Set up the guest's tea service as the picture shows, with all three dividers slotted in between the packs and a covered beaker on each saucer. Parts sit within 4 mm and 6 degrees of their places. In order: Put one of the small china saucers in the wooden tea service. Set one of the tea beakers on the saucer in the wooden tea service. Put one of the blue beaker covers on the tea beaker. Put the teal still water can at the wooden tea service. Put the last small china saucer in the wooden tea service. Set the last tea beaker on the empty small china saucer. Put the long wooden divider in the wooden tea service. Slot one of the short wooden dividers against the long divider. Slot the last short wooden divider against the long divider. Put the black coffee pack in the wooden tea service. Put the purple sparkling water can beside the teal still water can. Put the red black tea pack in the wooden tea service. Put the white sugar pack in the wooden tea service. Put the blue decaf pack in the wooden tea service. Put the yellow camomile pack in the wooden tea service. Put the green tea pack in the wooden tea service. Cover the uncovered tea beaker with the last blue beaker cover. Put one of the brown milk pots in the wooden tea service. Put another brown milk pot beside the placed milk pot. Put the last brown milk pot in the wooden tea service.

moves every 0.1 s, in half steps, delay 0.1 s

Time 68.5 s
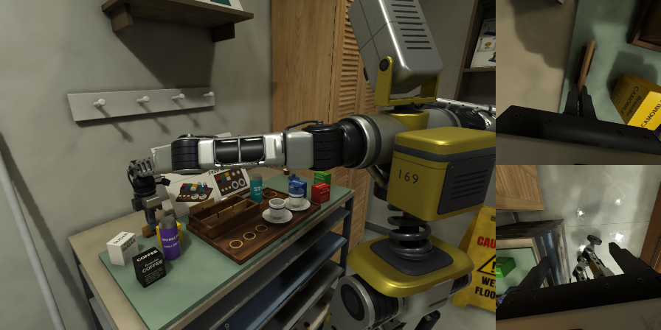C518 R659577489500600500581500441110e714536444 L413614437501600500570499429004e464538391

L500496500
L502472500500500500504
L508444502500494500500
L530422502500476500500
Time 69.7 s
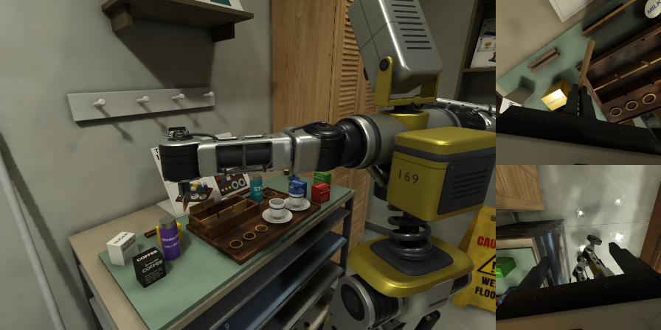C518 R659577489500600500581500441110e714536445 L447591440499600500599501511004e465533370

L608528509500418498500
L586528507501434496500
L560524506500456498500
L530516502500478498500
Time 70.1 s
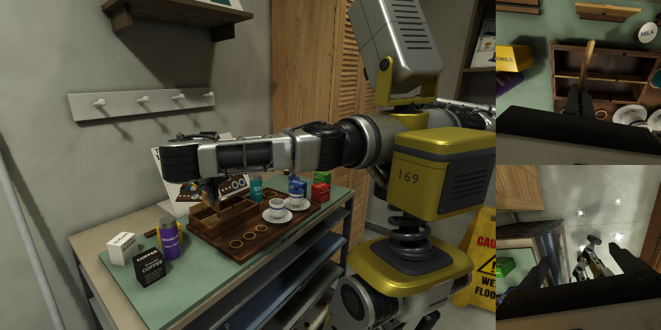C518 R659577489500600500581500441110e714536445 L469596442500600500578500563004e465534370

L510506500500492498500
hold
hold
hold
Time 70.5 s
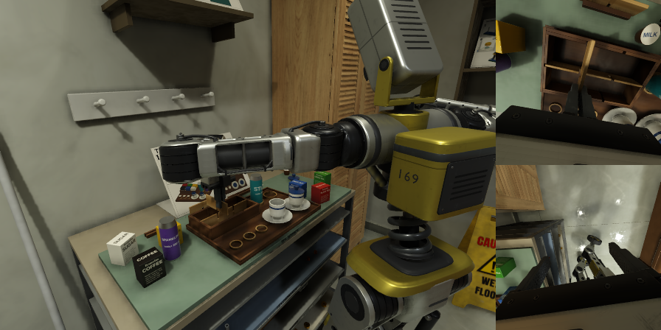C518 R659577489500600500581500441110e714536444 L473598442500600501571499570004e465534371

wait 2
L500508500503500505500
L500514500507500507500
L500516498505500505500
L500512498
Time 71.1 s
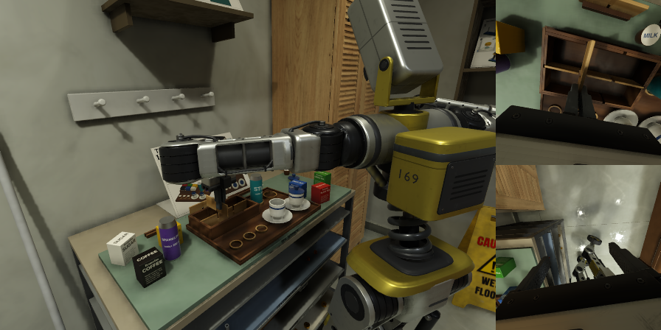C518 R659577489500600500581500441110e714536444 L472600442498600503571500570004e465534370

L500508498
L502504498
L502506498498500498500
L500508500496500497500
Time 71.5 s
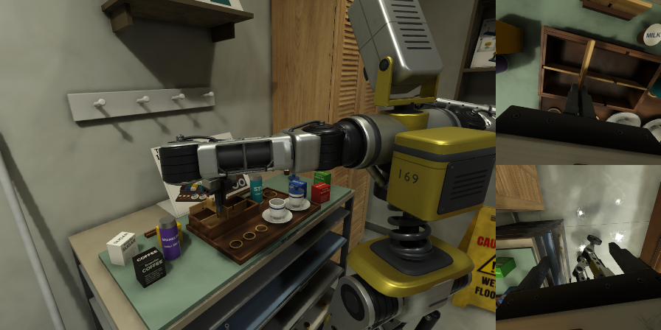C518 R659577489500600500581500441110e714536444 L473602442497600504571500570004e465535369

L500506500496500497500
L500502500
hold
hold
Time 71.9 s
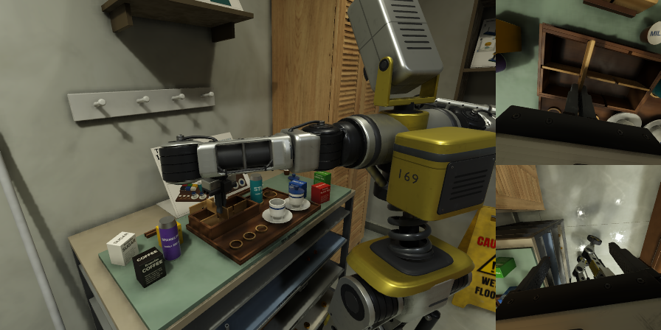C518 R659577489500600500581500441110e714536444 L473603442499600502571500570004e465535370

L500510502498500498500
L500522502496500497500
L500526500
L500524500
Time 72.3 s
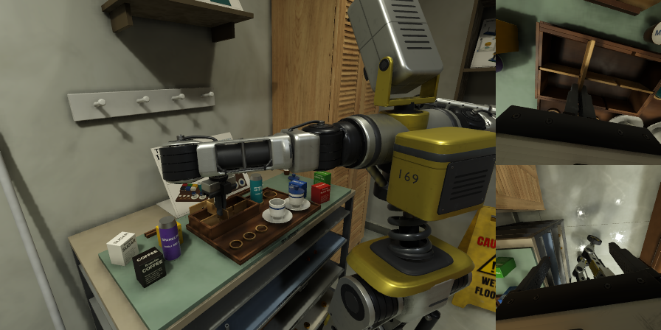C518 R659577489500600500581500441110e714536444 L473606442500600500571500570004e465535372

L500524500
L500526500
L500522500
L500514500
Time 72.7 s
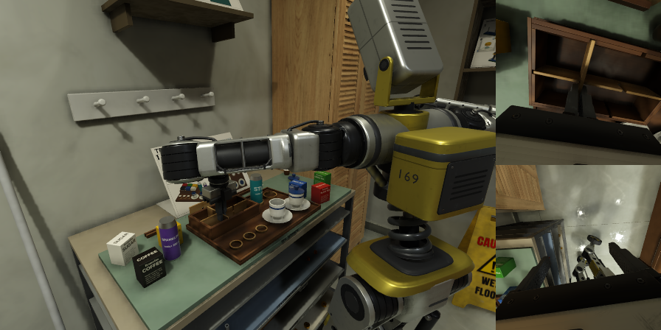C518 R659577489500600500581500441110e714536444 L473611442500600500571500570004e465535373

hold
hold
hold
L500504500500500500512
hold
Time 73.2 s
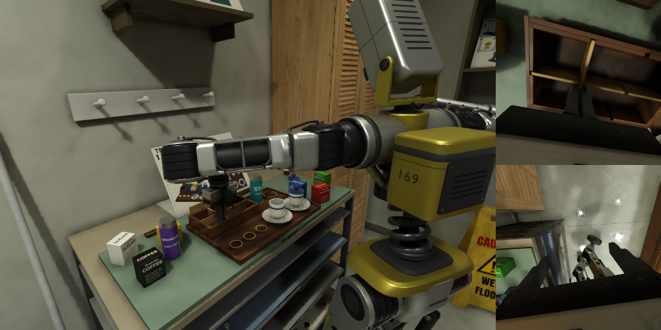C518 R659577489500600500581500441110e714536444 L473612442500600500571500570004e465536374

hold
hold
L498482500
L498454500
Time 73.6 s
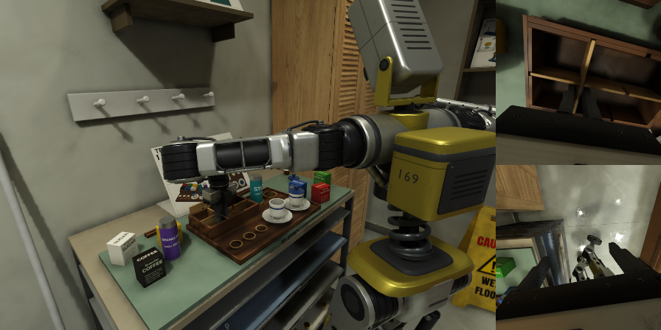C518 R659577489500600500581500441110e714536444 L473612442500600500571500570016e465536374

L489438512500520500500
L471442533500552500500
L454460550500578500500
L446482559500592500500
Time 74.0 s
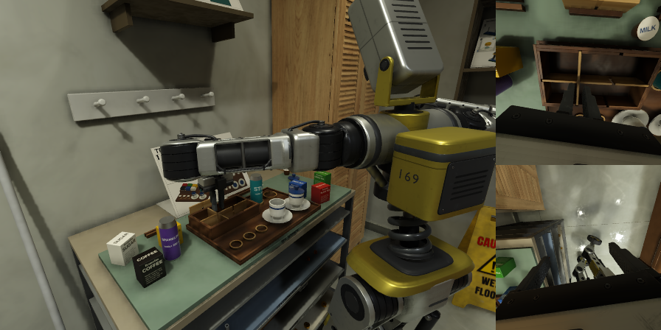C518 R659577489500600500581500441110e714536444 L468600446500600500586500551016e464535374

L443498562500600500500e494494564
L441506562500602500500e497496569
L441510562500600500500e501500569
L443514560500600500500e504502572
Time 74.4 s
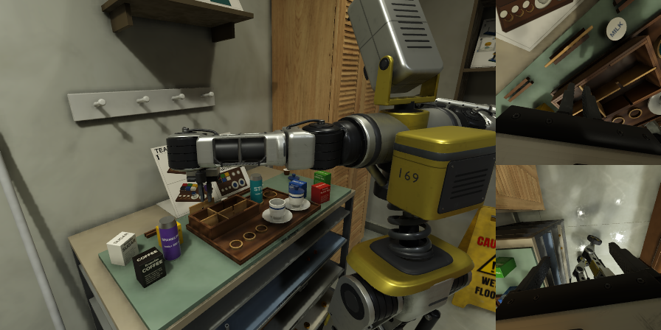C518 R659577489500600500581500441110e714536444 L456600459501600500598499482016e464534387

L449514553502588502504
L461512541502566502500
L477508524500542500500
L490504510
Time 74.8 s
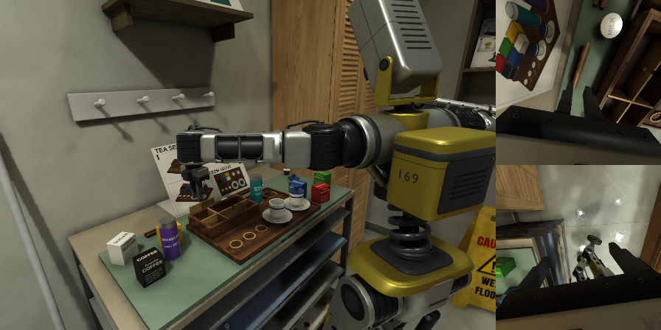C518 R659577489500600500581500441110e714536444 L447603470501600500573499432020e465535400

hold
L500500500502500502500
hold
hold
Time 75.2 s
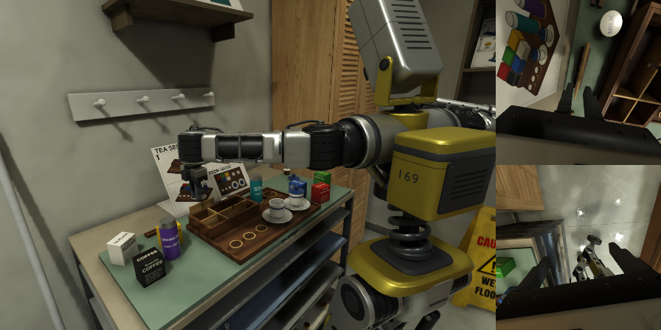C518 R659577489500600500581500441110e714536444 L446603470500600500570500429020e465535402

hold
L498522498
L498544498
L500554498
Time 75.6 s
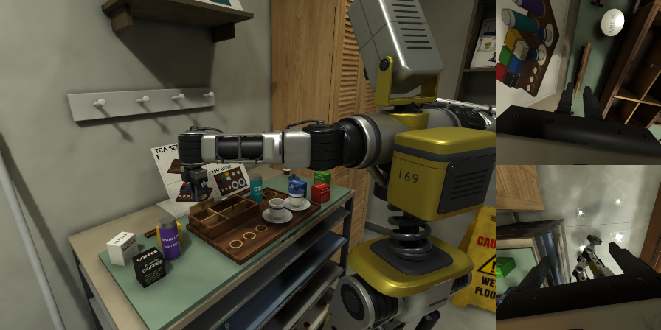C518 R659577489500600500581500441110e714536444 L446606470500600500570500429020e465536402

L502546500
L500530500
L500514500500500500494
hold
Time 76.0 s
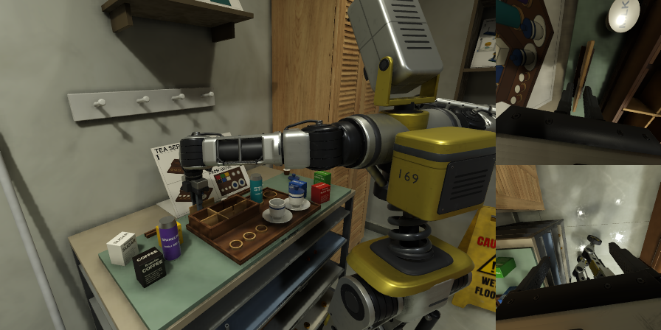C518 R659577489500600500581500441110e714536444 L446614470500600500570500429020e466539404

L500502500
L500502500500500500495
hold
L500500500500500500497
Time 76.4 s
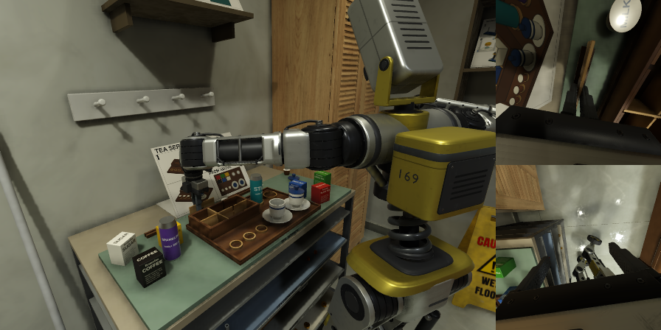C518 R659577489500600500581500441110e714536444 L446615470500600500570500429008e466539404

hold
hold
L500496500
L500476500500498500497
L504450499500496500500
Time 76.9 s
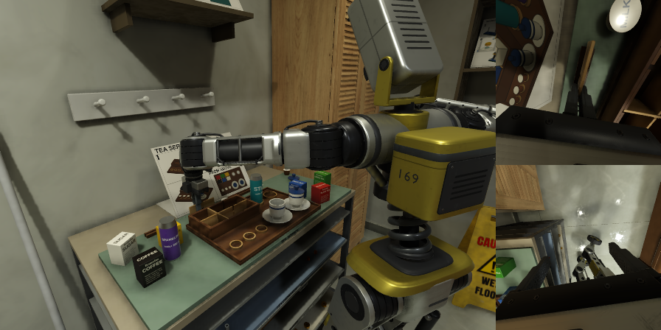C518 R659577489500600500581500441110e714536444 L446614470500600500570500429004e466539404

L518430493500480500500e492468476
L533422486500462500504
L553432480500440500500
L568450474500424500500
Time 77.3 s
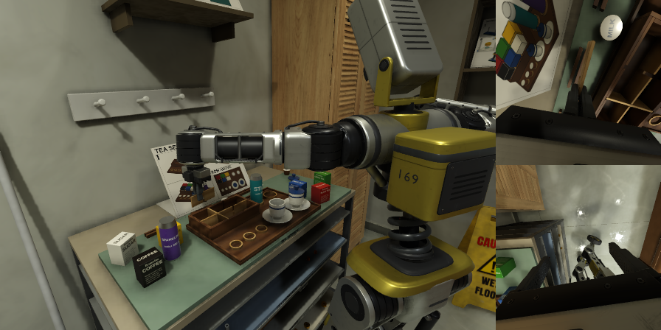C518 R659577489500600500581500441110e714536445 L450601469500600500580500440003e465534399

L575472472498414498500
L575488470498410498500
L575498470500410498500
L577504470500412500500
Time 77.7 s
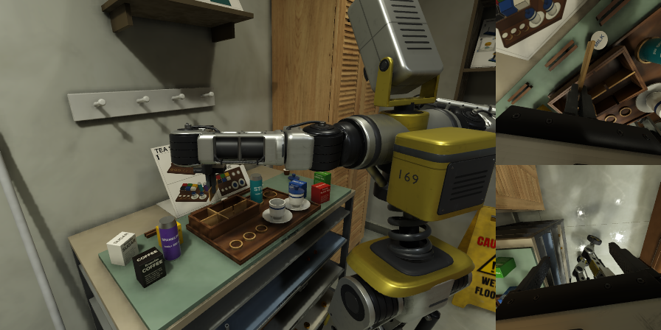C518 R659577489500600500581500441110e714536445 L465594463500600500600500495004e464532391

L577512472500414498500e501496482
L570516473500418498500
L553518480500436498500
L535518486498456500500
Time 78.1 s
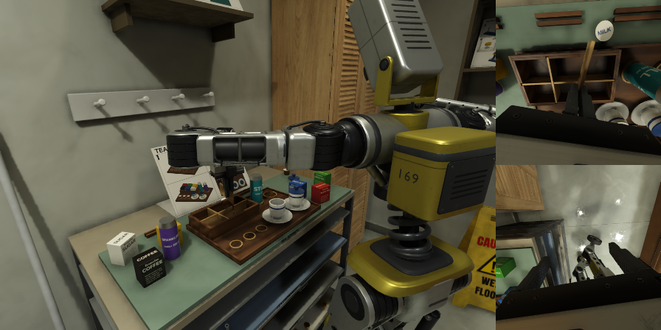C518 R659577489500600500581500441110e714536445 L481596457500600501584500554004e464532387

L518512493498478500500
L507504497500492500500
L500500500
hold
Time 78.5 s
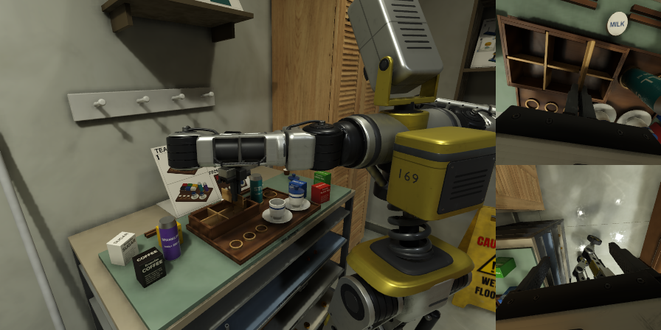C518 R659577489500600500581500441110e714536444 L485598455500600500571500570004e464533387

hold
hold
hold
L500508500504500503500
L498514500507500507500
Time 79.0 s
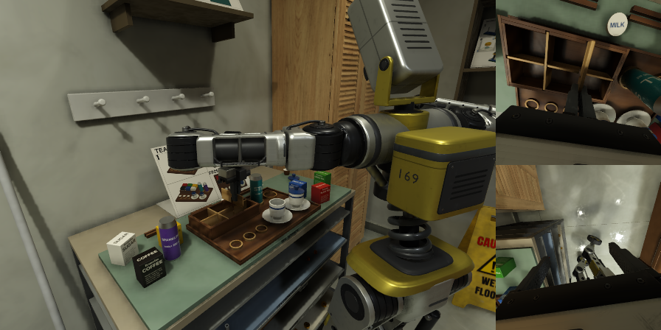C518 R659577489500600500581500441110e714536444 L485598455500600501571500570004e464533387

L498514500
L500510500504500503500
L502508498
L503506496500500498500
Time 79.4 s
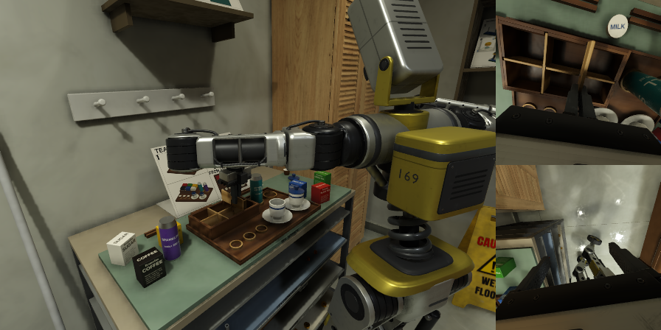C518 R659577489500600500581500441110e714536444 L485601455496600504571500570004e464534386

L502506498496500497500
L500508500495500495500
hold
hold
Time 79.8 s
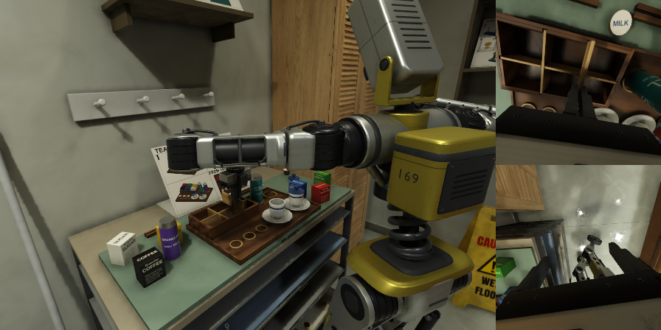C518 R659577489500600500581500441110e714536444 L485603455499600502571500570004e464534386

hold
L500512502498500500500
L498522502496500497500
L498526502
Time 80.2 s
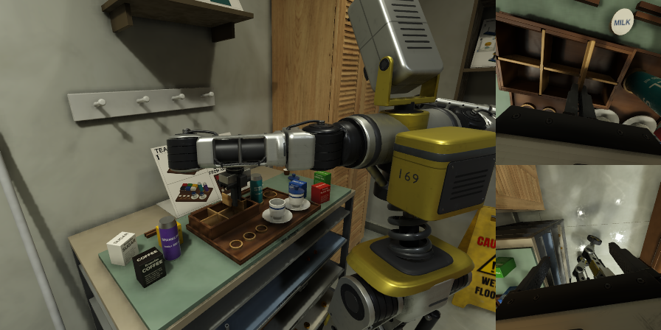C518 R659577489500600500581500441110e714536444 L485604455499600501571500570004e464534387

L500524500
L502524500
L500526500
L500522500
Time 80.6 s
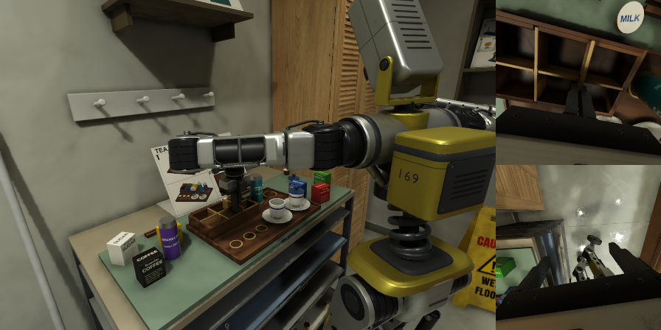C518 R659577489500600500581500441110e714536444 L485610455500600500571500570004e464536388

L500514500
hold
L500502500
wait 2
L500500500500500500512
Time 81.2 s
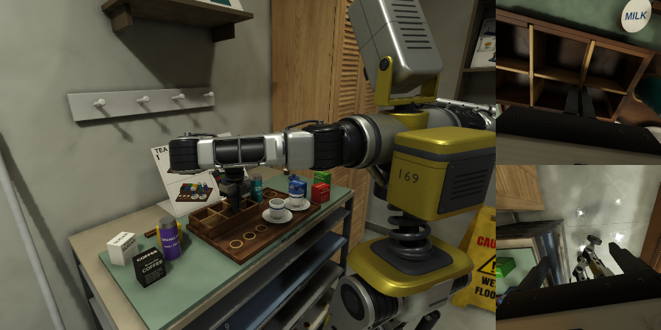C518 R659577489500600500581500441110e714536444 L485612455500600500571500570004e464537389

hold
hold
hold
L500486500
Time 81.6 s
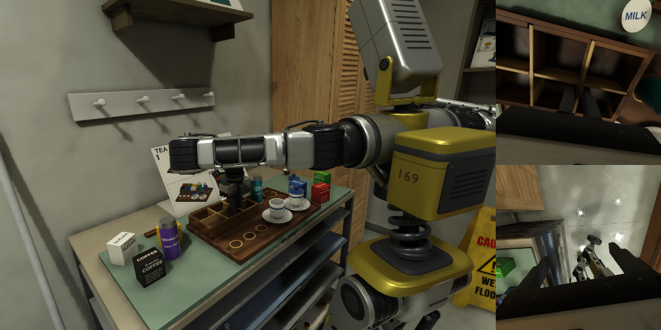C518 R659577489500600500581500441110e714536444 L485612455500600500571500570016e464537389

L500460500
L493432493
L482408476
L462408452500500500517
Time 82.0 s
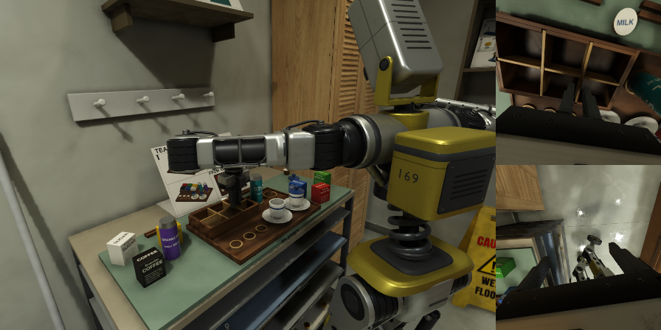C518 R659577489500600500581500441110e714536444 L484602454500600500571500570016e464535387

L441428427
L430446411498500500524
L425452406
L425452406500500500512e532514410
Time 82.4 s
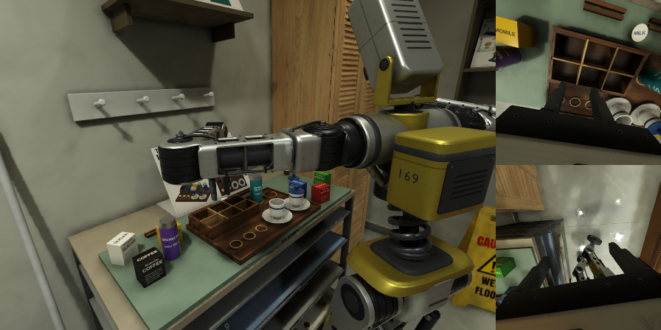C518 R659577489500600500581500441110e714536444 L472587438500600500571500570045e466533368

L425454406e534520419
L425460406e534524429
L423470404
L419480401498500500515
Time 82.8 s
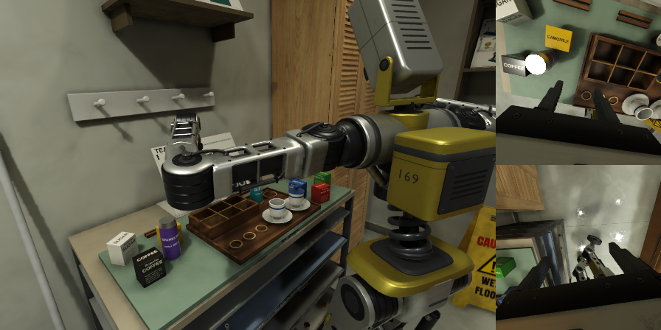C518 R659577489500600500581500441110e714536445 L456577418500600501571499570057e472537351

L417490400e529498455
L419502401e529478457
L421516403
L432544418
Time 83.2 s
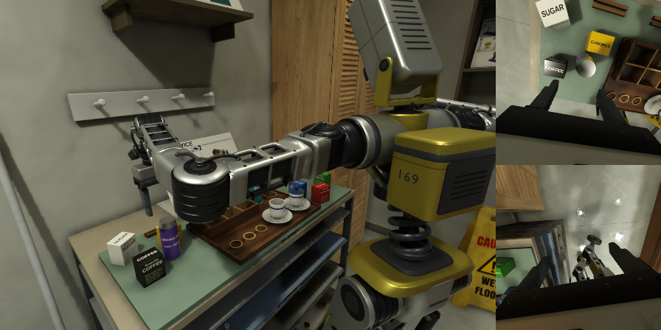C518 R659577489500600500581500441110e714536444 L439576397501600501571499570072e479537340

L454582444
L475594471
L490580488
L496550497e502508498
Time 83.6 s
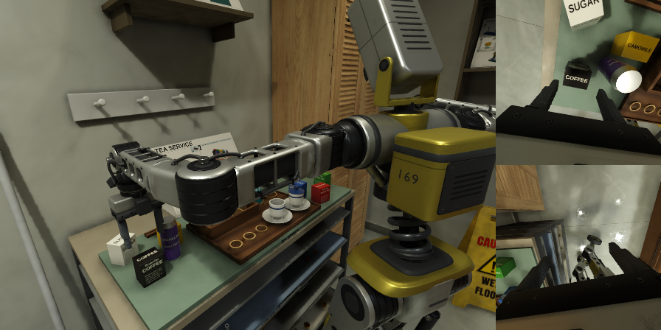C518 R659577489500600500581500441110e714536444 L430592386501600500571499570072e482536336

hold
L500504502
hold
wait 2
L500520500
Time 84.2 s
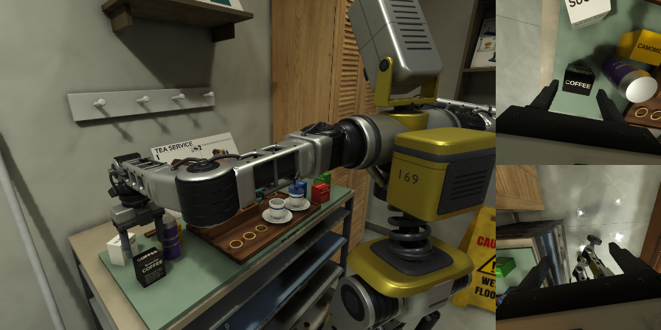C518 R659577489500600500581500441110e714536445 L430597386500600500571499570072e482537336

L502542498
L500550498
L500542500500500500497
L500528500500500500496
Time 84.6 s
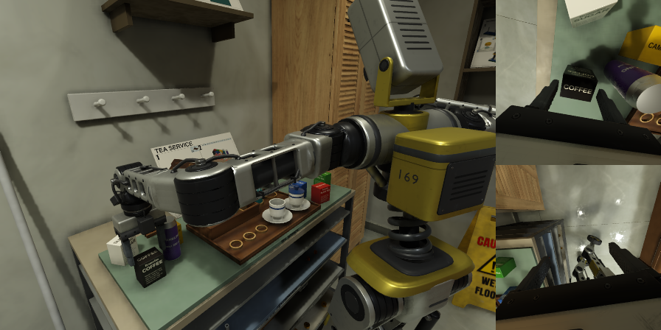C518 R659577489500600500581500441110e714536445 L430603386501600500571499570072e482537337

L500514500500500500497
hold
L500500500500500500497
hold
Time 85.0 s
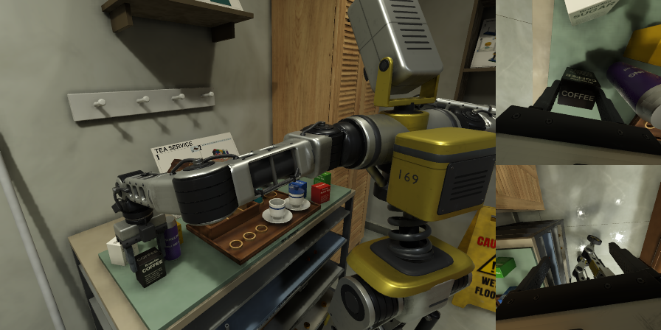C518 R659577489500600500581500441110e714536445 L430607386501600500571499570065e481537337

L500500500500500500497
hold
L500496500
L500474500
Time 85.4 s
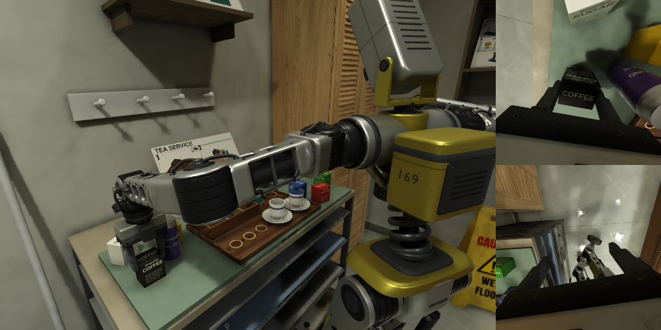C518 R659577489500600500581500441110e714536445 L430607386501600500571499570061e481537337

L500448500e508500491
L502426502e508500491
L503410505e503498496
L508394510e498492502
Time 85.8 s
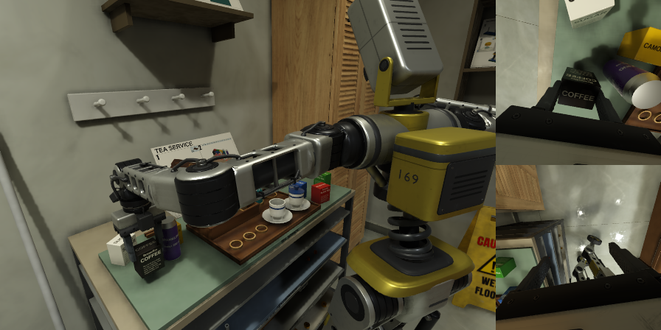C518 R659577489500600500581500441110e714536445 L430598386500600500571499570061e482537336

L513382517e492494509
L524382533e485480515
Re500498498 L537396552e484458521
L557434574e483448525
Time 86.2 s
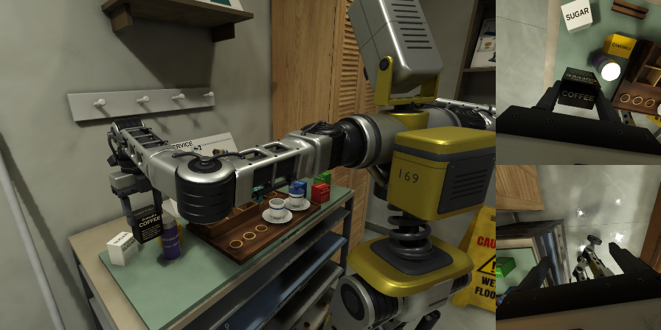C518 R659577489500600500581500441110e714536444 L433574390500600501571499570061e481535338

L572474593e480464531
L576512602500500500500e474486538
L574536600
L572556593
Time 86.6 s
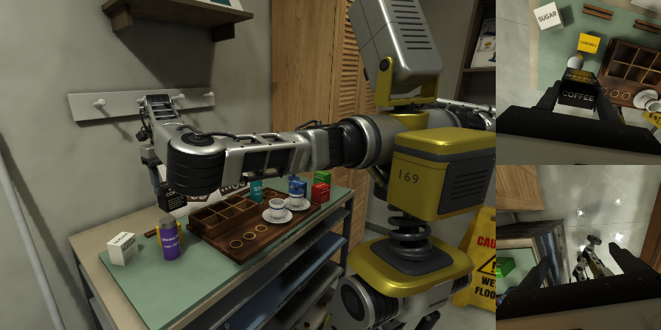C518 R659577489500600500581500441110e714536445 L447566408500600500571500570061e477527344

L566570588
L562580581
L555582574
L540570555
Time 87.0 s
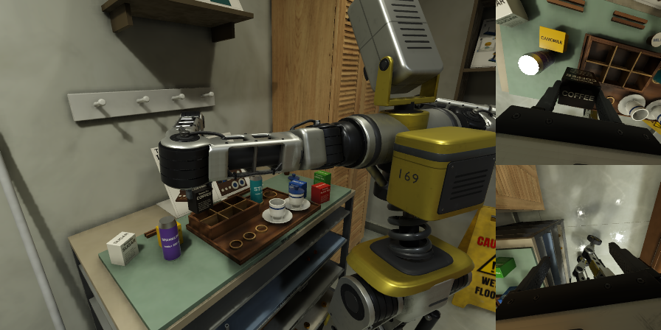C518 R659577489500600500581500441110e714536445 L461580427500600500571500570061e470530355

L526550534
L513526515
hold
hold
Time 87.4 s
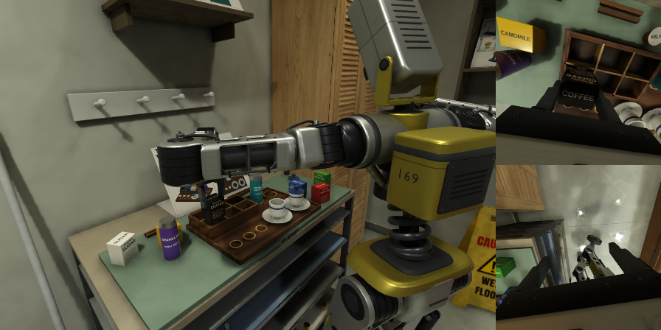C518 R659577489500600500581500441110e714536444 L468591435500600500571500570061e467532363

hold
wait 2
L500524498
L501548496
L501560496
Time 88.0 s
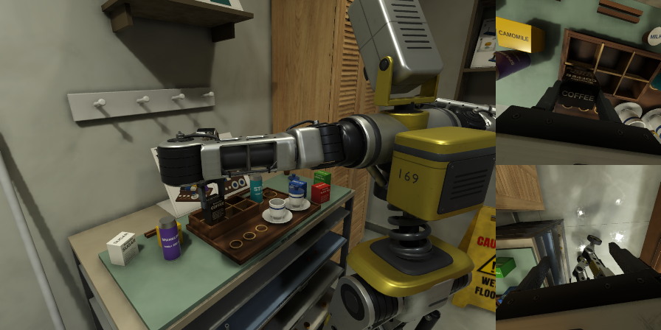C518 R659577489500600500581500441110e714536444 L468593435500600500571500570061e467532363

L500556500
L500538500
L500518500
hold
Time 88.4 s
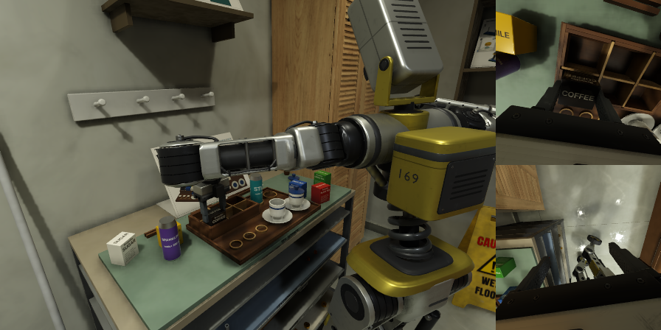C518 R659577489500600500581500441110e714536444 L468604434500600500571500570061e467533364

hold
L500500500
hold
L500500500500500500509
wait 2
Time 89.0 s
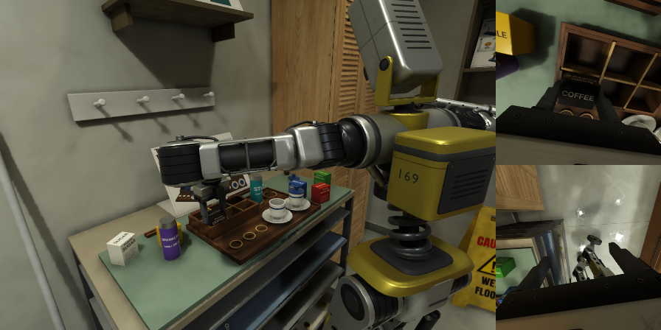C518 R659577489500600500581500441110e714536444 L468605434500600500571500570063e467533364

hold
L500496500
L500470500
L496440497
